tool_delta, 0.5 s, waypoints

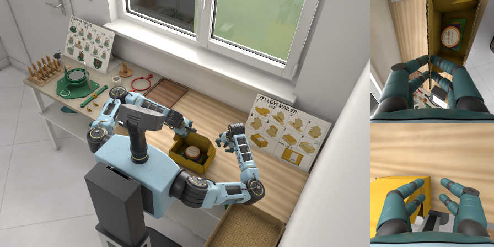R 248 1343 1123, -11 93 36, 83 28 -48, 30, tips 18 -23 131, 19 23 131, -19 23 131, -19 -23 131. L 37 1249 1142, 27 84 46, -42 54 -73, 0, tips 19 2 128, 19 -11 129, -19 -10 129, -19 2 128. Base. Camera 1492, 2 72 69, 100 -3 0

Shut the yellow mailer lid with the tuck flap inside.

R544402577492493499500i500500500m500500500r500500500 L499506501531500500500t500482488i500530481m500529481r500473480 B500500501
